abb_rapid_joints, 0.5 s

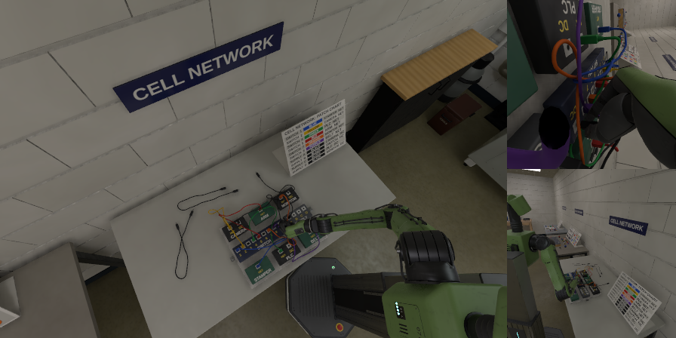R joints -29 27 100 -12 -32, 380 -340 917, 52 -53 -67, 73 68 4, 0, tips 9 36 125, 16 56 126, 7 45 63, -10 44 56. Torso joints 910. Base. Camera 541 -82 2116, -1 -42 -91, -100 -3 2
MoveAbsJ [-29.0,27.4,100.3,-12.2,-32.1], vmax, fine, tool0;
g_MoveTo 0.0;
Set_thumb [9.2,35.9,124.5];
Set_index [15.9,56.1,126.5];
Set_middle [6.9,45.4,62.7];
Set_ring [-9.9,43.5,55.7];
Set_torso [910.2];
Set_base [0.0,0.0,0.0];

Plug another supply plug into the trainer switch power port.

MoveAbsJ [-29.1,27.7,101.1,-13.5,-32.0], vmax, fine, tool0;
Set_thumb [16.6,56.7,117.4];
Set_index [20.1,35.3,118.4];
Set_middle [6.9,45.4,62.6];
Set_ring [-9.8,43.6,55.6];
